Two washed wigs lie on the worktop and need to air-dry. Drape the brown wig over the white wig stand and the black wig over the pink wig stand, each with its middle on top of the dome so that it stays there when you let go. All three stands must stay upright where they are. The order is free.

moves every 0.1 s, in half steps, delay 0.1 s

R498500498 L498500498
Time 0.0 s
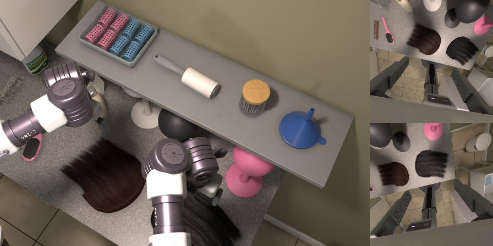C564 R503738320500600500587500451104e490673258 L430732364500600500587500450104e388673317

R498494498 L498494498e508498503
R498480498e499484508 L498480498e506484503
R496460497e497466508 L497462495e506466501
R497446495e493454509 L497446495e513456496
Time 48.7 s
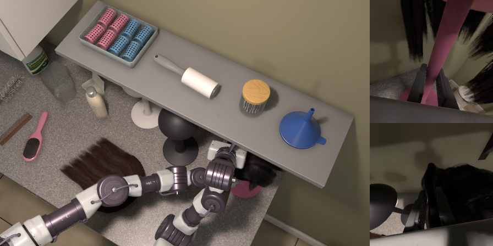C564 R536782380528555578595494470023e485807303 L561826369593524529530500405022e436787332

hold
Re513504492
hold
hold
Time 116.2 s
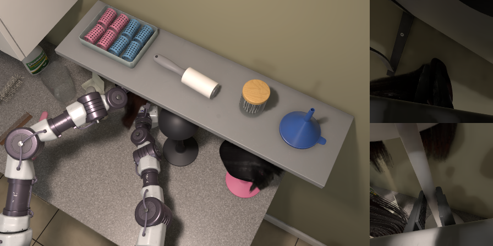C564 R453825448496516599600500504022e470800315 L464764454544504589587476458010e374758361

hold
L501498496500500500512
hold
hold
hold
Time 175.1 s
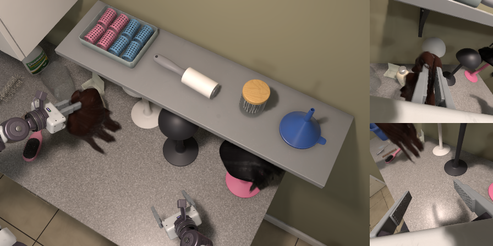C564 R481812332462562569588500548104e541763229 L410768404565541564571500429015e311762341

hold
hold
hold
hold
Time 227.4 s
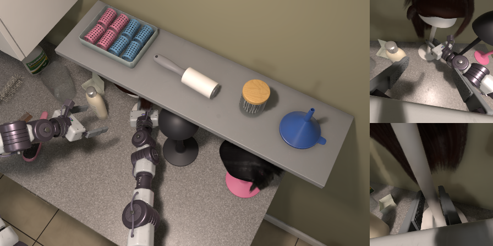C564 R454836448496521598600500504031e459808315 L416796402554567551569500427104e321757347

R500496490
hold
hold
hold
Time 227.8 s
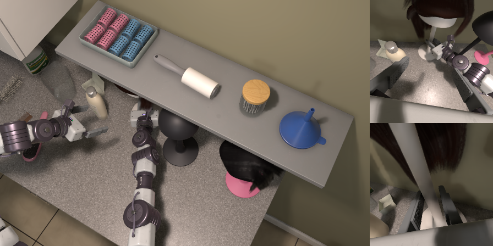C564 R454836448496521598600500504034e460808315 L416796402554567551569500427104e321757347

hold
hold
hold
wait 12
R501496480502500500516
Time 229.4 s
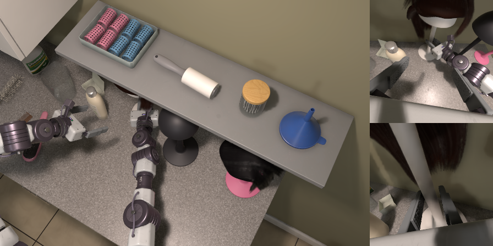C564 R454836448496521598600500504034e460808315 L416796402554567551569500427104e321757347

R501496468
R507496459
R505496456
R502496450
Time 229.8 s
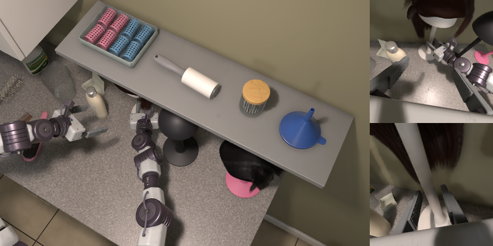C564 R454836446496520598600500504043e473802315 L416796402554567551569500427104e321757347

R499496439
R502498425e572466479
R506496412498498500500e575460473 Le504502503
R506496400496498499500e576456467
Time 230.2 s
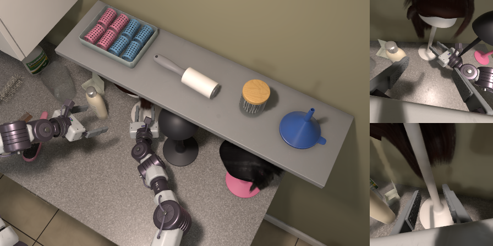C564 R454836434496520598600500504050e487796311 L416796402554567551569500427104e321758347

R505492389494498499500e579458460
R505494381492496499500e573460459
R505492379492496501500e570460454
R505492379492496501500e564462453
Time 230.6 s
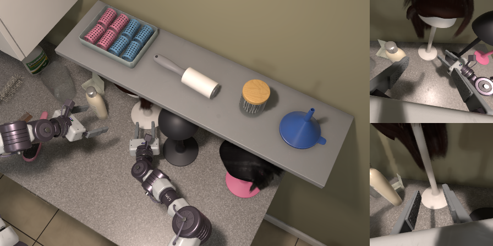C564 R455835417495523597600500505050e502787304 L417796401554567551569500427104e321758347

R505492381490496498500e558470454
R504490383490496498509e552470455
R507488390490496498500e546466455
R510486398488498500523e535460459
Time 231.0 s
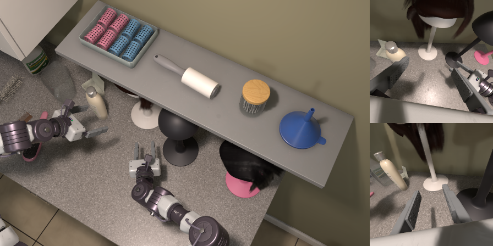C564 R456833392492529595600500508051e514780295 L416796401554567551569500427104e321758347

R513482405486500500500e524450463
R512480411484502499524e509438471
R514478413484502498500e496424473
R514480413484502498525e486418475
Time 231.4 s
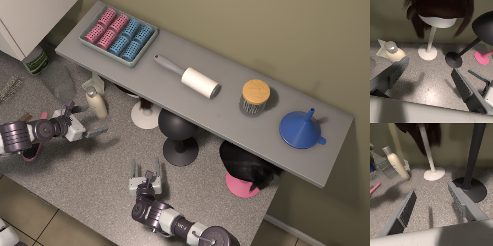C564 R458830374491537593600501509079e519771288 L417796401554567551569500427104e321758347

R516478413484502498500e480410471
R513482427486502498500
R509488455
hold
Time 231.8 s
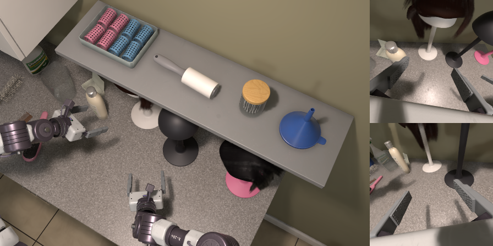C564 R460826359492545589600500508104e516755282 L416796401554567551569500427104e321758347

R502500498
hold
hold
hold
